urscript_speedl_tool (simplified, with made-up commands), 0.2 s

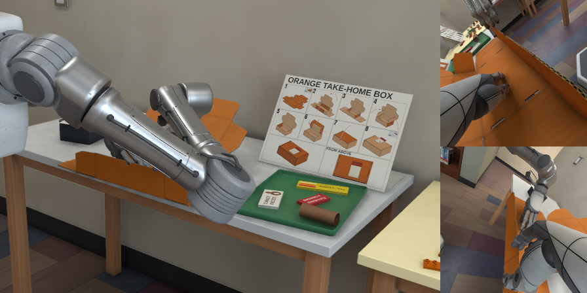R -117 535 1441, 3 100 -3, -56 4 82, 59, tips 14 25 134, 25 99 136, 7 102 136, -11 103 131. L -292 638 1698, -7 99 8, -81 -10 58, 41, tips 30 -105 101, 29 -155 105, 4 -169 105, -18 -156 105. Base. Camera 1394, 1 31 95, 100 -4 0

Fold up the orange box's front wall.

right: speedl(in_tool([-0.155, 0.048, -0.042, -0.08, -0.03, -0.45]), a=5)
right: rq_move(123)
right: set_thumb([0.000, 0.000, 0.000])
right: set_index([0.000, -0.032, 0.002])
right: set_middle([-0.003, -0.030, 0.000])
right: set_ring([-0.002, -0.034, 0.000])
left: speedl(in_tool([0.000, 0.000, 0.000, 0.00, 0.00, 0.00]), a=5)
left: rq_move(191)
left: set_thumb([0.000, 0.000, 0.000])
left: set_index([0.000, 0.000, 0.000])
left: set_middle([0.000, 0.000, 0.000])
left: set_ring([0.000, 0.000, 0.000])
set_base([0.000, 0.000, 0.00])
